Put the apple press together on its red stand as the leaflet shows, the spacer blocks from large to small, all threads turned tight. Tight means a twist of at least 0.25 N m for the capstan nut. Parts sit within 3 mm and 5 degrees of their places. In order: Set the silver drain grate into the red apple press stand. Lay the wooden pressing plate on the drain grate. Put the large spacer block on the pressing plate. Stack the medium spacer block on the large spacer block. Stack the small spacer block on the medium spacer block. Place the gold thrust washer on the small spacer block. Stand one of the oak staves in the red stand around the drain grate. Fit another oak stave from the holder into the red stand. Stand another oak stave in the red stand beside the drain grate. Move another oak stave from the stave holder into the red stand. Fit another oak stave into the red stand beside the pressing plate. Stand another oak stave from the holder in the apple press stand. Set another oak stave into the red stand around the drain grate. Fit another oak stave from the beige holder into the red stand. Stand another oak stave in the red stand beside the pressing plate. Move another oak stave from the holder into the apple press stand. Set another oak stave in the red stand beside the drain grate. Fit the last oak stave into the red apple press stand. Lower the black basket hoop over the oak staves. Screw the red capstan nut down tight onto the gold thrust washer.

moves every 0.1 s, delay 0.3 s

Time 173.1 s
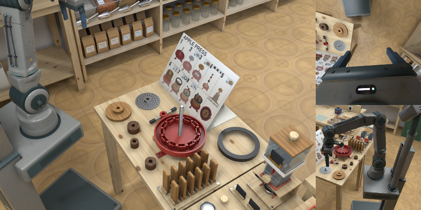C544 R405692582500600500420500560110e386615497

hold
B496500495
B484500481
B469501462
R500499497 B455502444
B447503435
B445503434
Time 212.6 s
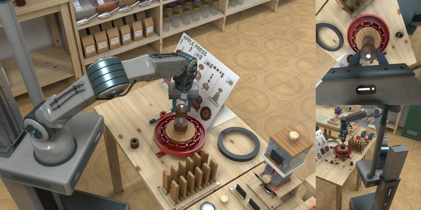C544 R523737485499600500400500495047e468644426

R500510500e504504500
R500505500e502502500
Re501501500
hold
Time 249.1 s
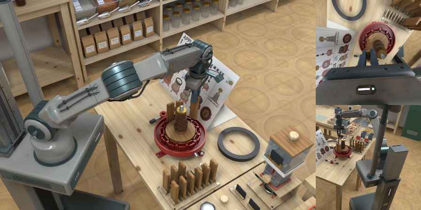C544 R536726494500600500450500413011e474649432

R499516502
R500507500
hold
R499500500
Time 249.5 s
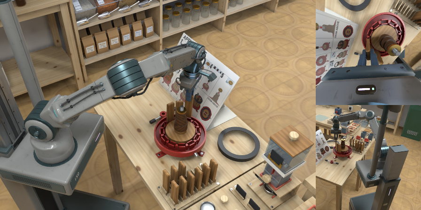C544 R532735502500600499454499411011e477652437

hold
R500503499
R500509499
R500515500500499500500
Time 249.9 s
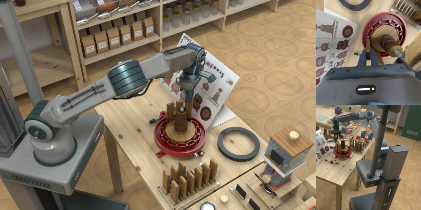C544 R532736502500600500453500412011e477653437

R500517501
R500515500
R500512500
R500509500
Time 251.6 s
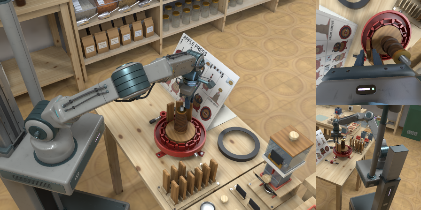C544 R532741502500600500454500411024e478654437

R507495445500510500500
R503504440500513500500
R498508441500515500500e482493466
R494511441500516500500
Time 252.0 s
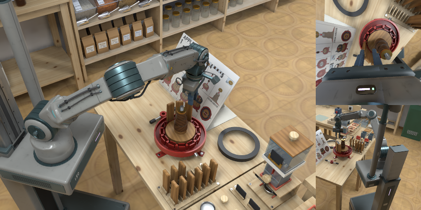C544 R535731492500600500450500413024e475650432

R490514441500516500500
R487515443500516500500
R483518445500516500500
R480521447500514500500
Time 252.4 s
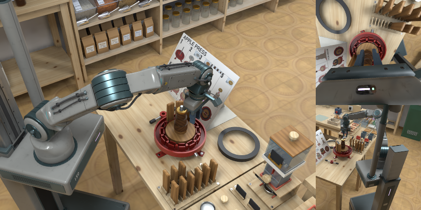C544 R535734467500600500434500425024e467647418

R479526455500510500500e483499477
R480532468500506500500e491505481
R485535481
R493533492
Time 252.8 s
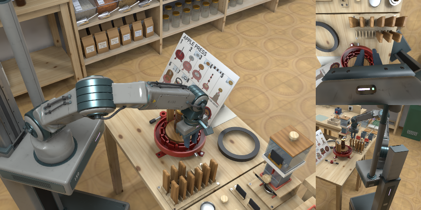C544 R528742444500600500419500442024e458644407

R498526498
R500519500
R500511500
R500505500
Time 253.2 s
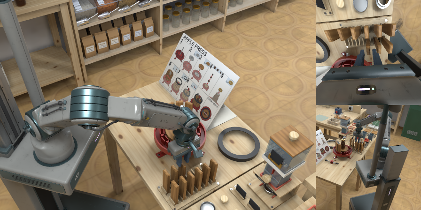C544 R522755434500600500416500446024e457647401

hold
hold
hold
R500499500500500500476
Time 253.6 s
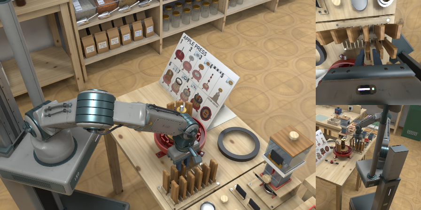C544 R522761434500600500416500446024e460649401

hold
R500500500
hold
R500493500
R500481500
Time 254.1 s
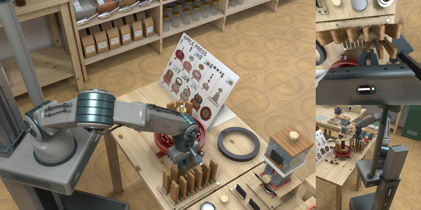C544 R522761434500600500416500446011e459649401

R499467504500501500500
R497456511500503500500
R493454525500509500500
R488460541500519501500
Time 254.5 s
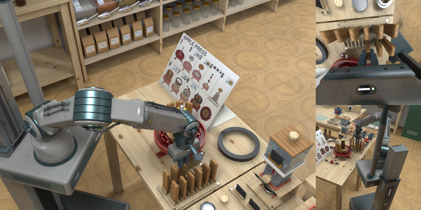C544 R522756434500600500416500446011e458648401

R485469553500527501500e492476535
R485474557500533500500e493478538
R484478558500537500500
R483480559500538500500
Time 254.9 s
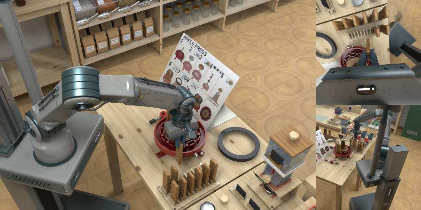C544 R518738447500600500407500464011e451637409

R483484560501536500500
R484487561501534500500
R485497554500527501500
R489511542500516501500
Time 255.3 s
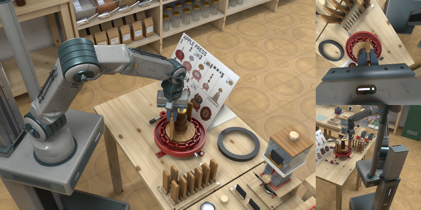C544 R511729471500600499401500515011e448628426

R493521526501507500500
R497523511
R499518503
R500509500500500500500
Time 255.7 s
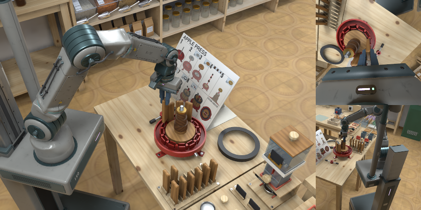C544 R505731493500600500411500546011e451627441

hold
hold
hold
hold
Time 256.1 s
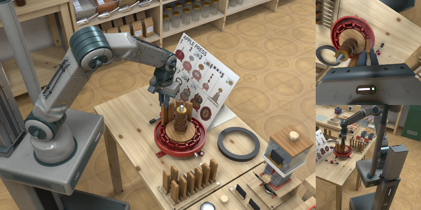C544 R505736493500600500411500546011e453629441

R500506500
R500512499
R500516499
R500516500
R500514500
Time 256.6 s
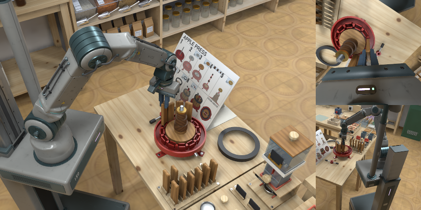C544 R505737493500600500411500546011e453629441

R500511500
R499506500
hold
R500500500
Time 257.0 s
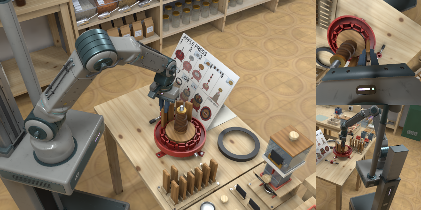C544 R505744493500600500411500546011e457632442

hold
R500500500500500500513
hold
hold
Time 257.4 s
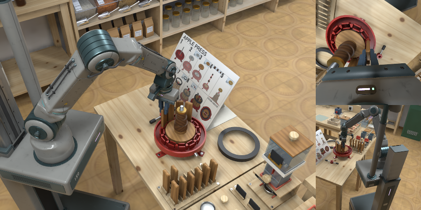C544 R505745493500600500411500546011e458632442

hold
R500498499
R500487499
R500475498e488492493
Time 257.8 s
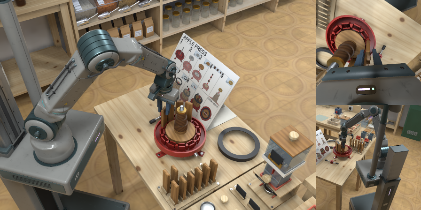C544 R505745493500600500411500546024e458632442

R501467491500499500500
R503468480500496500500
R505479462500487500500
R507493446500478500500
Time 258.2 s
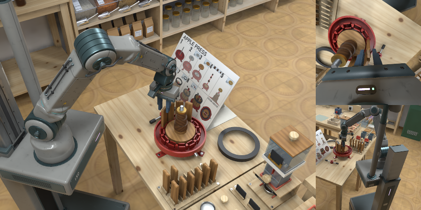C544 R505738493500600500411500546024e453629440

R509504437500471501500
R509510437500466500500
R508515438500463500500
R508517438500463500500e499516456
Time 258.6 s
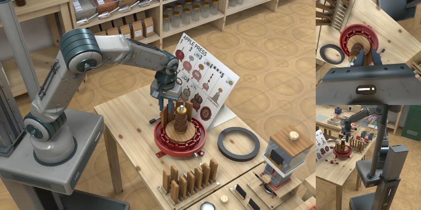C544 R508731475500600500403500525024e447627429

R509519439500465500500e501520455
R509523441500468500500e501522457
R507530451499477500500e505523465
R505537463499486500500
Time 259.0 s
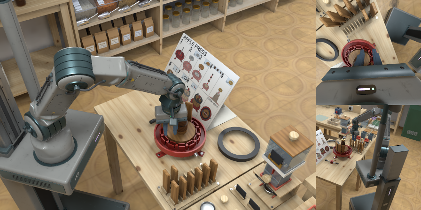C544 R512737449500600501403500474024e446633411

R503537480
R501533492500498499500
R500525500
R500518501
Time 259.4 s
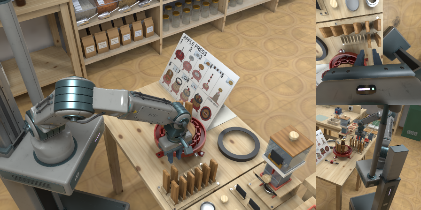C544 R514749432499600500415500448024e449641401

R500509500
hold
hold
hold
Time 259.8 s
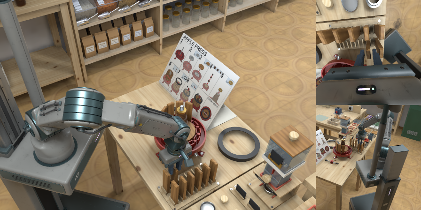C544 R515760430500600500416500446024e453646399

hold
R500500500500500500476
hold
hold
hold
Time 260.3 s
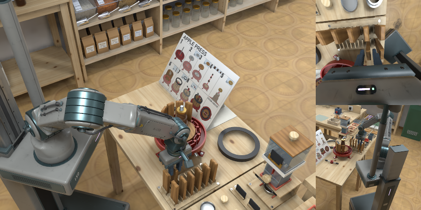C544 R515761430500600500416500447024e454646399

R500494500
R500482500
R501469503
R503459508
R510457519
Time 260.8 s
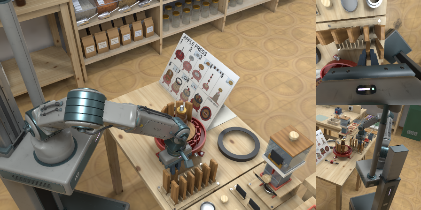C544 R515760430500600500416500447011e453646399

R518462534500500501500
R525471546
R527476550e525505523
R527479551e527507524
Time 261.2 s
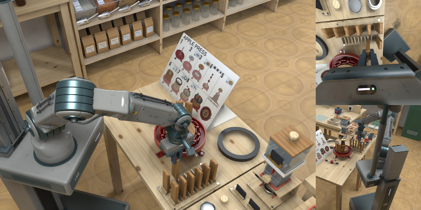C544 R517743435500600500415500447011e449639405

R526481552e527509527
R526483554e527510530
R524485556e527512532
R521488556e527513534
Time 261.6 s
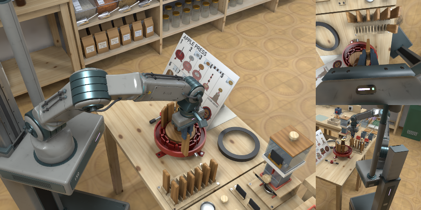C544 R527734453499600500415499447011e457640412

R517493557e525514536
R512502552e521514533
R505514541e517514525
R501521525
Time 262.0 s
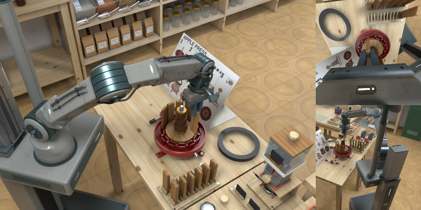C544 R537727476499600500415499447011e469645426

R499522511
R499516503
R499508500
hold
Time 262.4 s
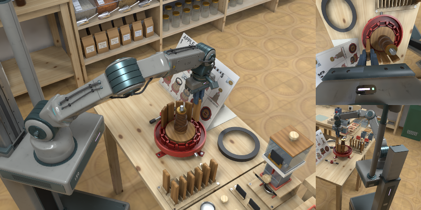C544 R539733495499600500415499447011e477652437

hold
hold
R501506499
R501512499500499500500
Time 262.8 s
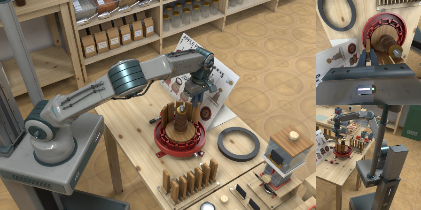C544 R539736495500600500415500447011e477652437

R501516500
R500516501
R499514500
R500511500
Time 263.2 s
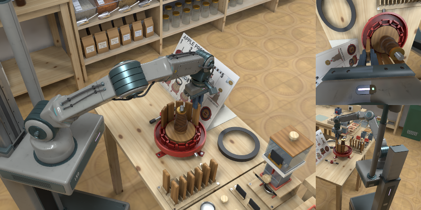C544 R540740494500600500416500446011e478654437

R500506499
hold
R500500500
hold
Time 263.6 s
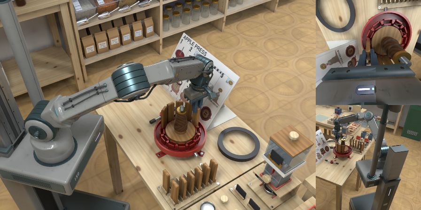C544 R539745495500600500416500446011e480655438

R500500500500500500513
hold
hold
hold
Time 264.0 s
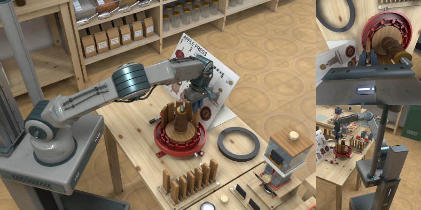C544 R539745495500600500416500446024e480656438

R500498500
R500489500
R500479499
R501477491
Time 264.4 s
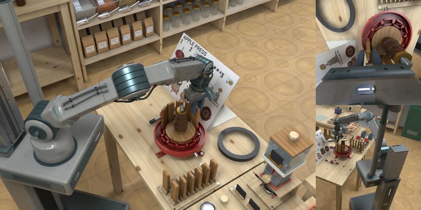C544 R539745495500600500416500446024e480656438

R503481481
R507490465
R511497451
R512503443e494503468
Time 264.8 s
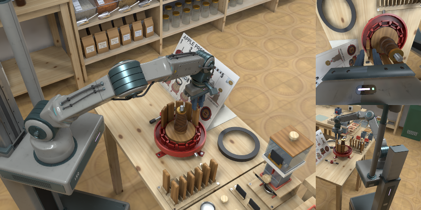C544 R540738492500600500416500446024e478653437

R513506441e495506467
R513509441e495508470
R513511441e495509472
R512514442500501500500e497512474
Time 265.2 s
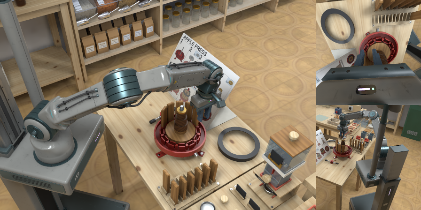C544 R544737472500600500416500446024e475652427

R512518445e499514476
R509527457e502517480
R507534470e505519486
R503535485e507518492
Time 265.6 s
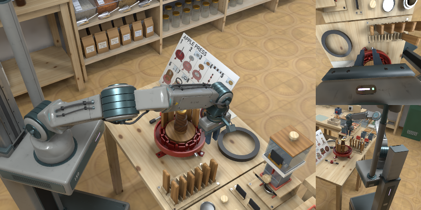C544 R550742448499600500415500447024e473656415

R501530495e506514496
R500522500e505509499
R500516501e504507500
R500508501e502503501
